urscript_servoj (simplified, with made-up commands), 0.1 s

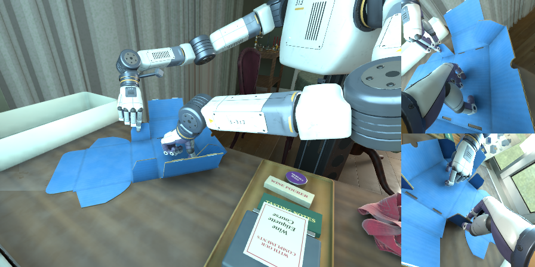R joints 61 17 -58 49 89 -71 -74, 653 -85 785, 7 0 -100, -1 100 0, 0, tips 15 37 125, 17 52 126, 7 43 74, -10 40 66, -21 39 59. L joints 60 35 -87 87 80 -40 -12, 524 50 729, -12 -5 -99, -48 88 1, 30, tips 16 -16 107, 16 -79 107, 6 -44 74, -10 -40 66, -22 -39 60. Torso joints 654. Camera 632 576 1099, -26 -84 -47, -96 29 2
right: servoj([1.0630, 0.2970, -1.0097, 0.8548, 1.5501, -1.2381, -1.2891])
right: rq_move(255)
right: set_thumb([0.015, 0.037, 0.125])
right: set_index([0.017, 0.052, 0.126])
right: set_middle([0.007, 0.043, 0.074])
right: set_ring([-0.010, 0.040, 0.066])
right: set_little([-0.021, 0.039, 0.059])
left: servoj([1.0463, 0.6045, -1.5179, 1.5247, 1.4027, -0.6995, -0.2043])
left: rq_move(176)
left: set_thumb([0.016, -0.016, 0.107])
left: set_index([0.016, -0.079, 0.107])
left: set_middle([0.006, -0.044, 0.074])
left: set_ring([-0.010, -0.040, 0.066])
left: set_little([-0.022, -0.039, 0.060])
set_torso([0.654])

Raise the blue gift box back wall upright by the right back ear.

right: servoj([1.0353, 0.3580, -1.0161, 0.9944, 1.5298, -1.1977, -1.2349])
right: set_thumb([0.016, 0.050, 0.120])
right: set_index([0.019, 0.038, 0.120])
right: set_middle([0.007, 0.043, 0.071])
right: set_ring([-0.010, 0.040, 0.063])
right: set_little([-0.021, 0.039, 0.057])
left: servoj([1.0110, 0.5976, -1.5198, 1.4873, 1.4332, -0.6683, -0.2669])
left: rq_move(166)
left: set_thumb([0.013, -0.012, 0.111])
left: set_index([0.016, -0.079, 0.108])
left: set_little([-0.021, -0.039, 0.060])
set_torso([0.653])
